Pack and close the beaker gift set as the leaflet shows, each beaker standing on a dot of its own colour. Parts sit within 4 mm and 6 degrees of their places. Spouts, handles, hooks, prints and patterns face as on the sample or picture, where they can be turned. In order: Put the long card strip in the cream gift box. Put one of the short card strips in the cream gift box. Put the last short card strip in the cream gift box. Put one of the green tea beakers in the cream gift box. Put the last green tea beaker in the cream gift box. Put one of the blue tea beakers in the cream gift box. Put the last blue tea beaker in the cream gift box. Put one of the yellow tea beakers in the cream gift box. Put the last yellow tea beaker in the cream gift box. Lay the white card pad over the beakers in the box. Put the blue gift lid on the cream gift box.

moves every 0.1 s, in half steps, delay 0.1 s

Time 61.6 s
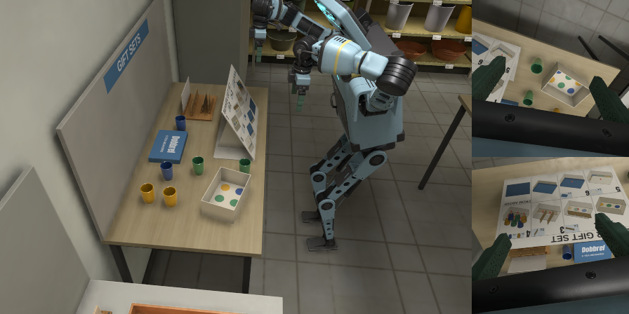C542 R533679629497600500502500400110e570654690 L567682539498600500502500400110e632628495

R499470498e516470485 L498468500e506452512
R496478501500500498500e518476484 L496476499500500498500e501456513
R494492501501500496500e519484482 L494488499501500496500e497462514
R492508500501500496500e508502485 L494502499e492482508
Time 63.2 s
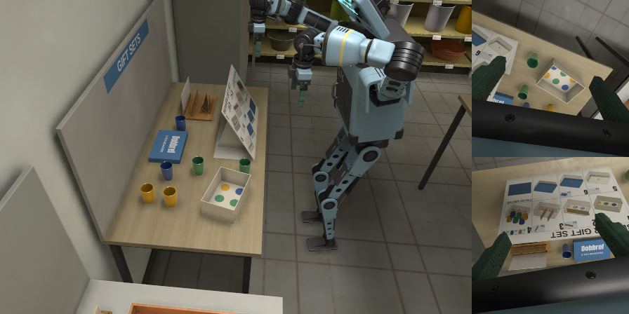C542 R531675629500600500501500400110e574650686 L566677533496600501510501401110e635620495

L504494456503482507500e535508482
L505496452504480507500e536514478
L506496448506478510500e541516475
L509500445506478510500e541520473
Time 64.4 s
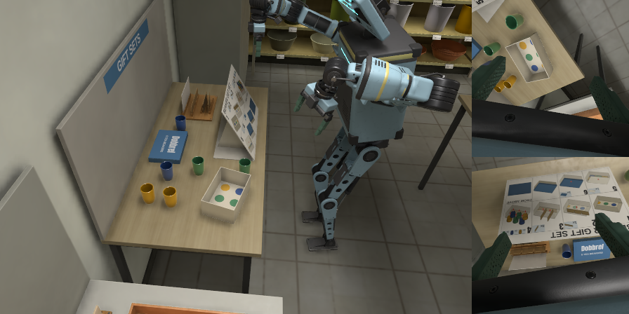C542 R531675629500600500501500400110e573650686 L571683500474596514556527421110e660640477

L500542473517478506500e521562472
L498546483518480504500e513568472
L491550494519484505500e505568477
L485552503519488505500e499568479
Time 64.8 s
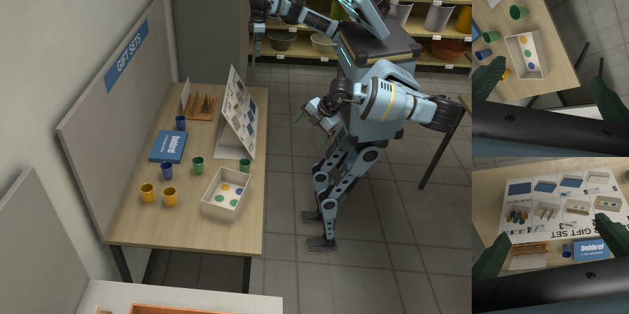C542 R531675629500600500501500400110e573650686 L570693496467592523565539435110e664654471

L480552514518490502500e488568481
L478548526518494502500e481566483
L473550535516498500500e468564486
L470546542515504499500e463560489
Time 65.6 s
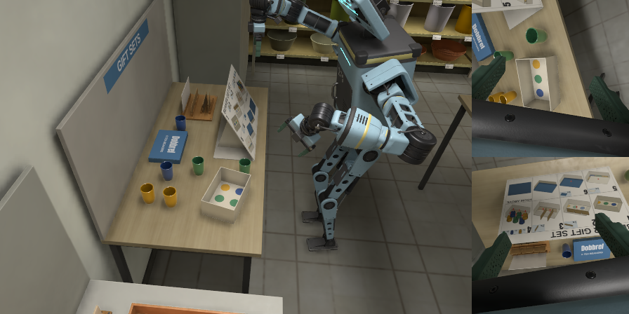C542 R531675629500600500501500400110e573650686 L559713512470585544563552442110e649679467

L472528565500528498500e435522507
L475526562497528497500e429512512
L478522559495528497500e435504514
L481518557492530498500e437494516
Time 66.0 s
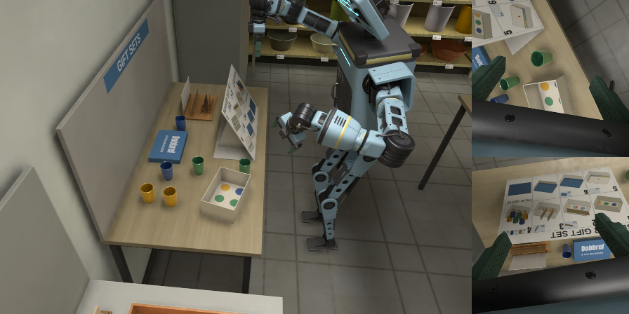C542 R531675629500600500501500400110e573650686 L553718526482586548550550429110e634682469

L484516552490528498500e438488518
L485514546488528497500e440482521
L485510540486526499500e446474522
L486506534484524500500e449468523
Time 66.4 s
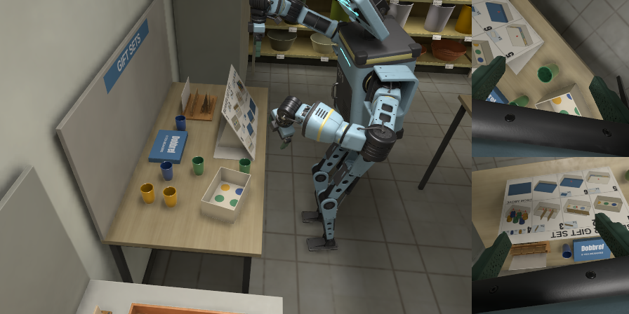C542 R531675629500600500501500400110e573650686 L550721536493590543534543417110e621678474

L488504526482524500500e453464524
L490502518482522500500e457464525
L489498512482520500500e463458526
L490498506480518499500e469458526
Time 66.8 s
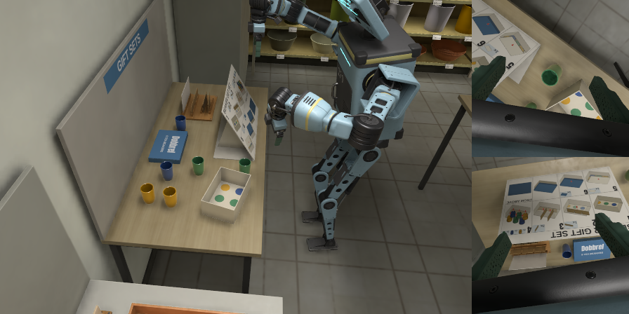C542 R531675629500600500501500400110e573650686 L548722540499595531519531407110e612670479

L490494500479516501500e474460525
L491494496481514502500e479462522
L492494492482510500500e483462521
L492490490482508500500e485462521
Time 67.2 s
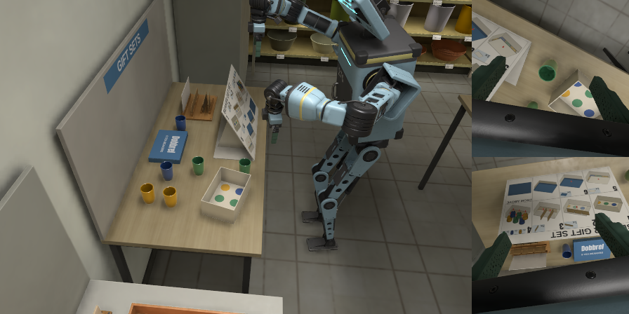C542 R531676629500600500501500400110e573650686 L546721540501599517509517402110e607661484

L492486490483508502500e489464520
L494492488485508501500e492470517
L493490488487506501500e494472515
L494492488490504500500e495476513
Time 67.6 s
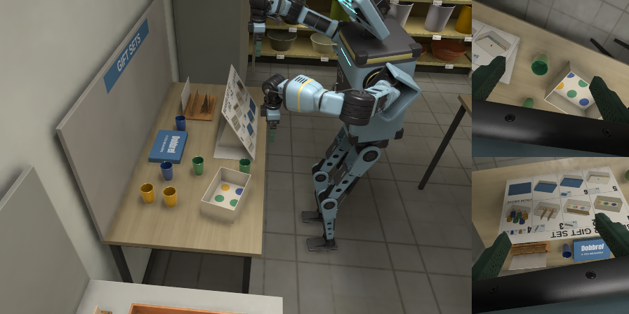C542 R531675629500600500501500400110e574650686 L544719537501600506504506400110e605654488

L496492491492504500500e498482510
L498494491492502500500e498486508
L497494493e499490506
hold
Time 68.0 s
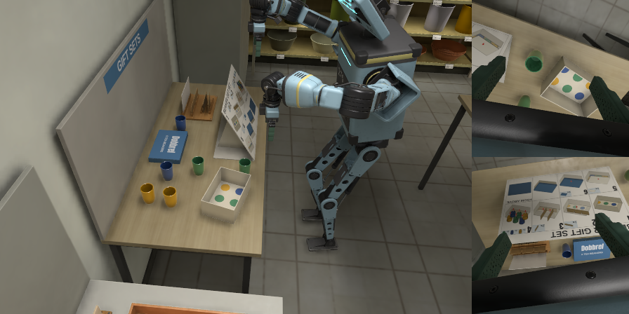C542 R531675629500600500501500400110e574650686 L543717536501600500502500400110e604651490

hold
L500498500
B504501504
B512504513
L496502499 B524508525
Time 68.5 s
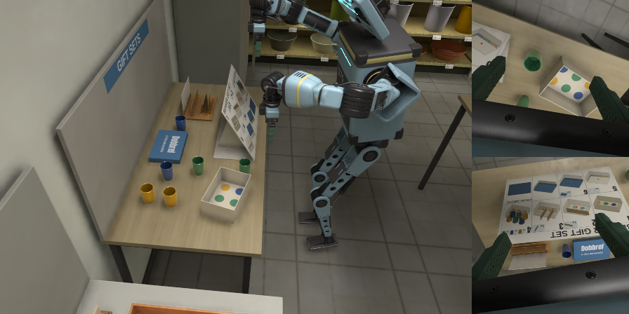C542 R531675628499600500502500400110e570650684 L544717535501600500503500400110e604651488

L493506496500500500500 B535513537
B545517547
B552520555
B557522560
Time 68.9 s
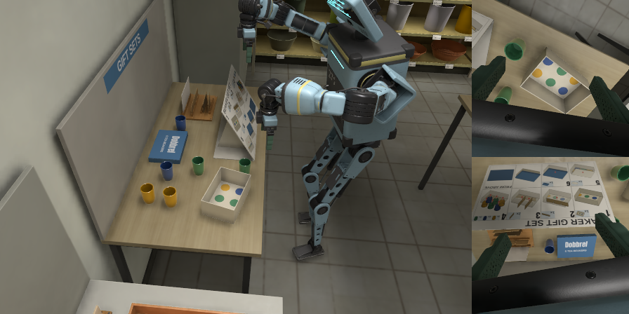C542 R514675606500600500514500401110e544650664 L537717515501600500515500401110e604651475

B560523564
B561524566
B560523564
L501500498 B557522561
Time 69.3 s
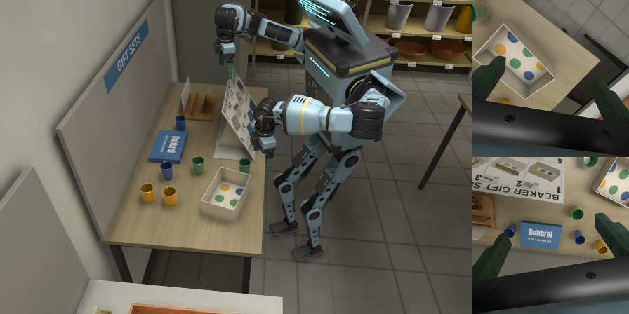C542 R492675567500600500533500405110e511650630 L533717483500600500533500406110e606651456

B551520555
B544517547
B535513538
B525509527
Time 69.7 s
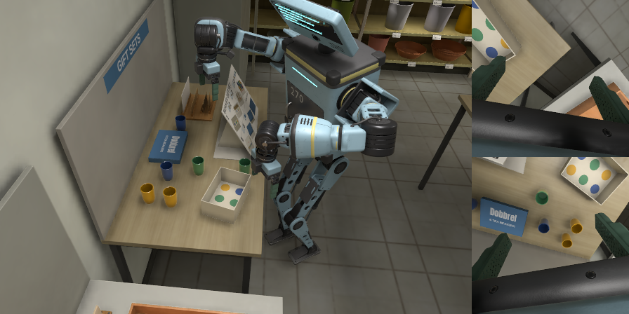C542 R481675532500600500547500412110e491650600 L534717455500600501548500412110e610651442

B514505515
hold
hold
hold
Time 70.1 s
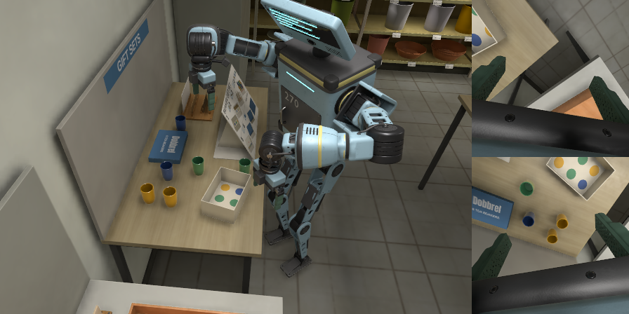C542 R479675524500600500551500414110e488650595 L535717449500600501551500414110e611651439

hold
hold
E499500
E485499
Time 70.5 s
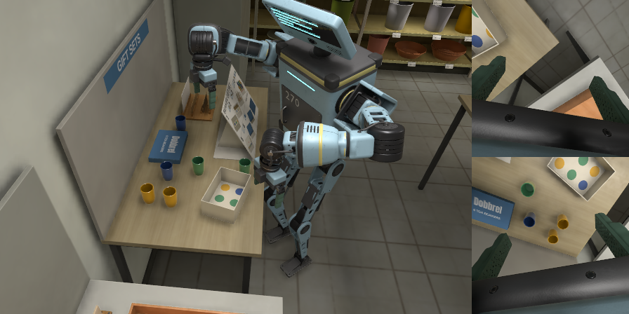C542 R479675524500600500550500414110e488650595 L536717449501600501551500414110e611651439

E457498
E423497
E392496
E374495
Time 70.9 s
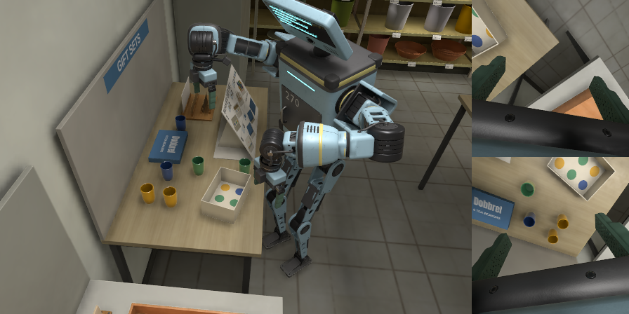C542 R479675524500600500550500414110e488650595 L536717449500600500551500414110e611651439

E370495
E383495
E410496
E446497
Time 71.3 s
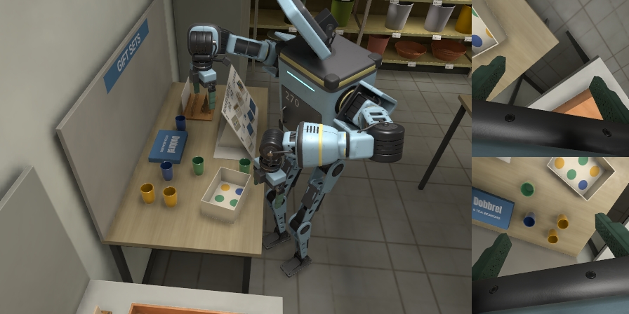C542 R479675524500600500550500414110e488650595 L536717449500600500551500414110e611651439

hold
hold
hold
hold
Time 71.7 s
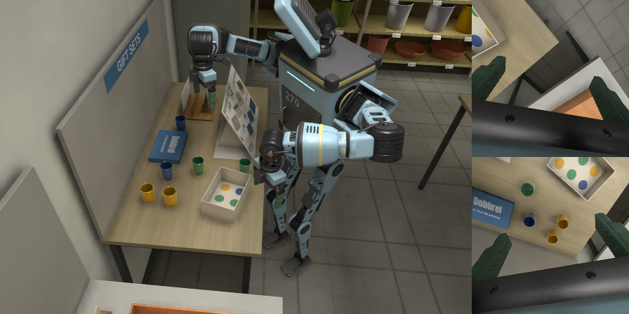C542 R479675524500600500550500414110e488650595 L536717449500600501551500414110e611651439

hold
hold
R497510523500510500460e492492529 L500500500500500500460
R494524547500522500460e484484562 L500500500500500500460
R489536574500532500460e481478591 L500498502500500500460
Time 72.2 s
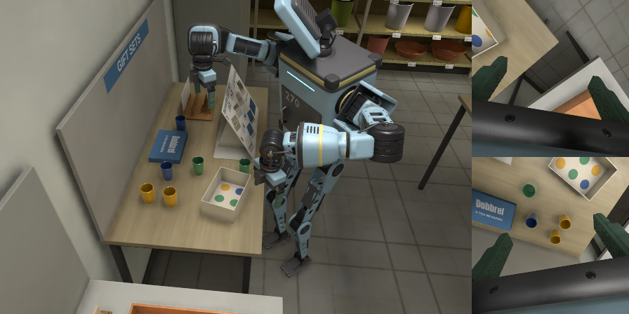C542 R479678529499600500544501410092e486648601 L536717449500600501551500414091e611651439

R489546588500540500460e481488605 L500498502500500500460
R488552602500546500460e482504613 L500498500500500500460
R487556608500550498461 L500500500500500500461
R485556611500550498500
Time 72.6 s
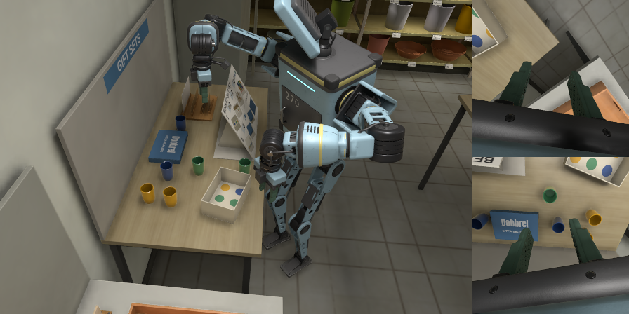C542 R476688550499600500512500401034e483649625 L536717449500600501551500414034e612651439

R484562613500550498500
R486558613500550500500
R486558613500552500500
R485558611502552500500e525536606 L500500500
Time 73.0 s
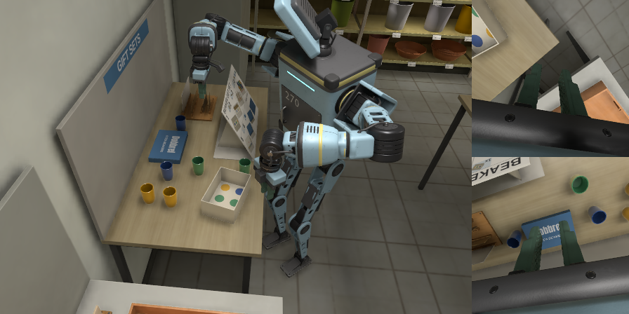C542 R473701574499600500474499403024e484658650 L536717449500600501551500414024e611651439

R485560611502552500500e533536603
R485558611500550500500e541542600
R486560613500550498500e548548597
R485556611500550500500e555548590
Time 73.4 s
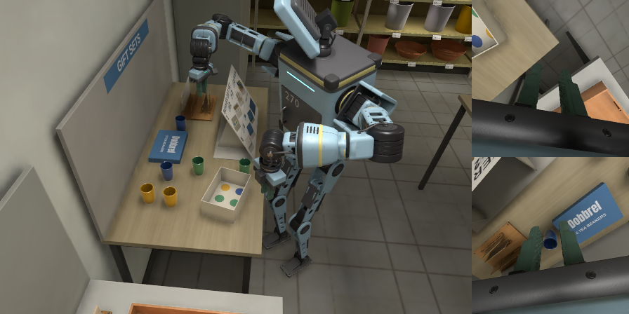C542 R470714598500600500440500420024e492667672 L536717449500600501551500414024e611651439

R486558613500552500500
R486560613502552500500
R484560611502552500500
R483558611500550500500
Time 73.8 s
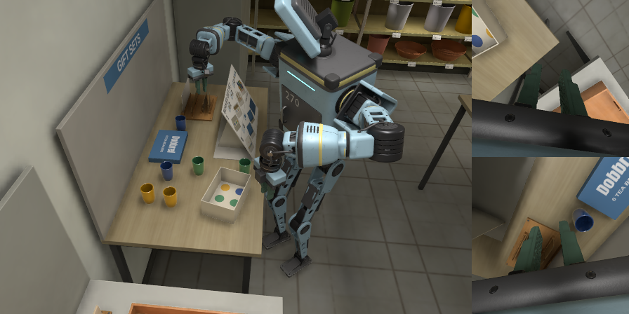C542 R467727622500600500414500449024e506676688 L536717449500600501551500414024e611651440

R485558611500550500500
R485558611500550500500
R485558609500550500500
R486552600500546500500e554518530
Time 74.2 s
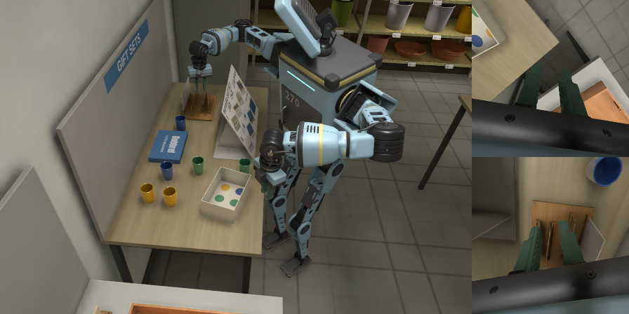C542 R464740646500600500401500484024e521682698 L536717449500600501551500414024e611651440

R489546588502540500500e543518521
R490534566502530502500
R493524545500520502500
R497512523500512500500
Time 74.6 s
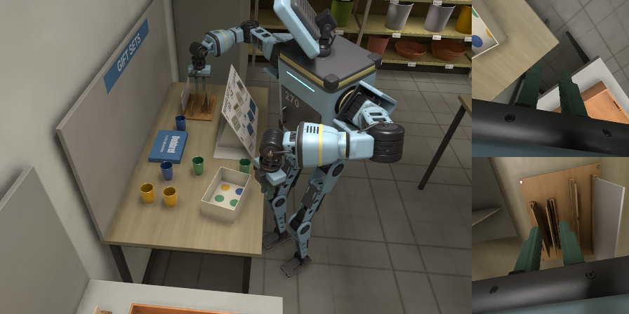C542 R462748661500600500400500507024e528684702 L536717449500600501551500414024e611651439

hold
hold
hold
R486516502
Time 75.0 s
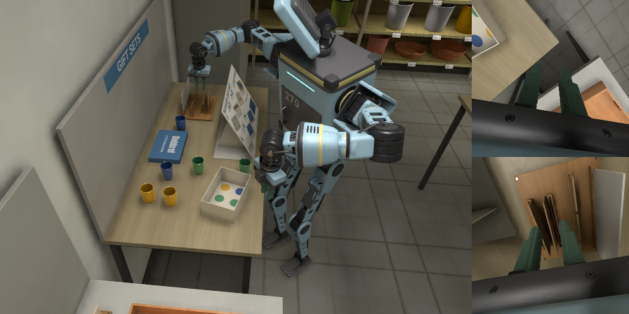C542 R462748662500600500400500509024e528684702 L536717449500600501551500414024e611651439

R474532503500498502500
R464546502
R458554501
R458558501
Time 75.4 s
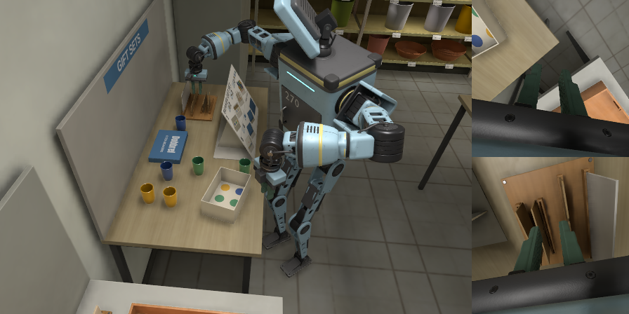C542 R455757663500600500400500509024e521683698 L536717449500600501551500414024e611651439

R466558502
R480550502
R492542501
R498536500
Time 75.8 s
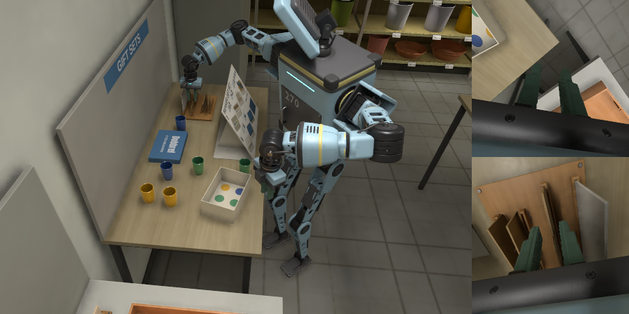C542 R450768664500600501400500508024e514683694 L536717449500600501551500414024e611651439

R500528500
R500516500
hold
hold
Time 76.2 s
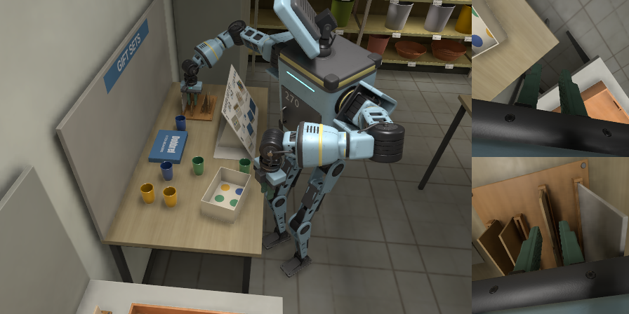C542 R450772663499600500400499508024e512683693 L536717449500600501551500414024e611651439

hold
hold
hold
R500500502
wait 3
R502504502498500500500
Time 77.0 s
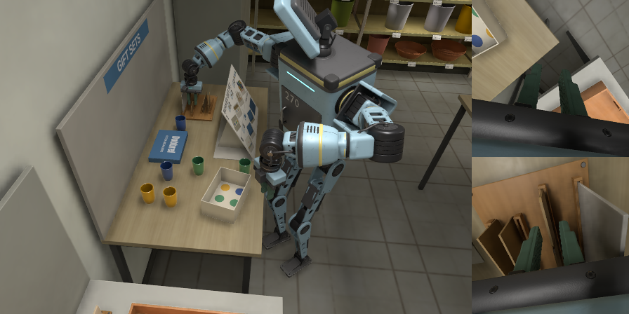C542 R450772664499600500400499508024e513683693 L536717449500600501551500414024e611651439

R502508502
hold
R500502500
hold
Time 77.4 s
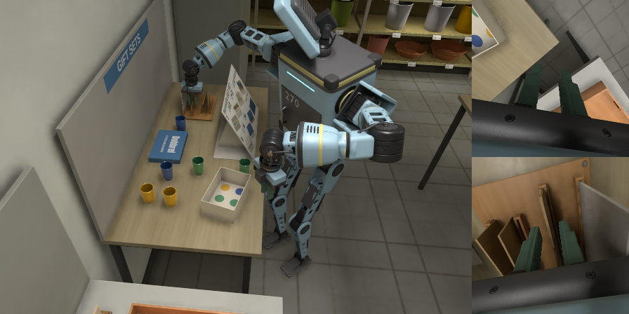C542 R451773664499600500400499508024e513683694 L536717449500600501551500414024e611651439

hold
R500500500500500500476
hold
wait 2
R500488500
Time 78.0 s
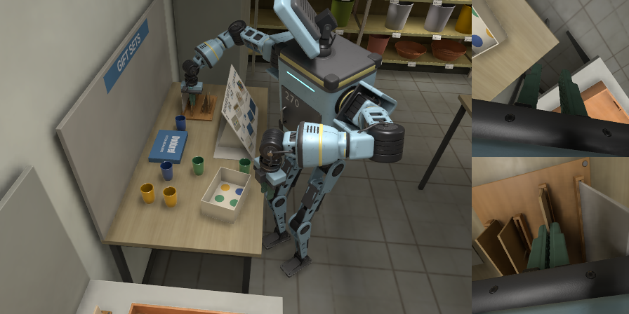C542 R451773664499600500400499509002e513683694 L536717449500600501551500414024e611651439

R500464500
R500438500
R500418500
R499402494500496500500
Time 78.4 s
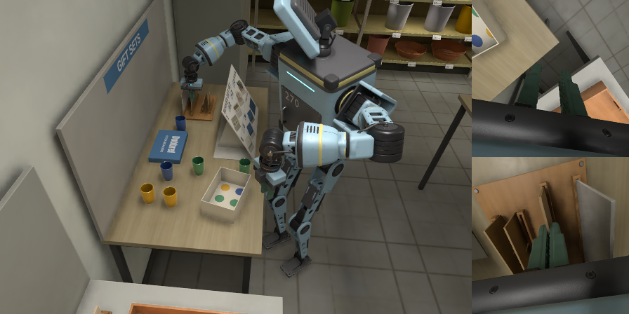C542 R451764664499600499400499509002e517682696 L536717449500600501551500414024e611651439

R500390486500492500500
R500388464500484500500
R500398434502472500500
R498422403502458500500
